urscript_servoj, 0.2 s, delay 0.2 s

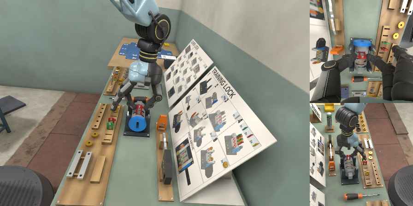R joints 29 48 42 97 -41 55 -140, 740 -19 119, -6 -5 -100, -98 17 5, 25, tips 0 -25 176, 30 95 176, 0 23 178, -30 95 176. Torso joints 518. Camera 637 -551 487, 24 80 -54, 97 -21 12
servoj([0.5140, 0.8395, 0.7344, 1.6991, -0.7154, 0.9655, -2.4431])
rq_move(214)
set_thumb([0.000, -0.025, 0.176])
set_index([0.030, 0.095, 0.176])
set_middle([0.000, 0.023, 0.178])
set_ring([-0.030, 0.095, 0.176])
set_torso([0.518])

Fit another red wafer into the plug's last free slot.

servoj([0.5493, 0.8599, 0.7487, 1.7115, -0.7025, 0.9233, -2.4712])
rq_move(208)
set_thumb([0.000, -0.027, 0.176])
set_middle([0.000, 0.025, 0.177])
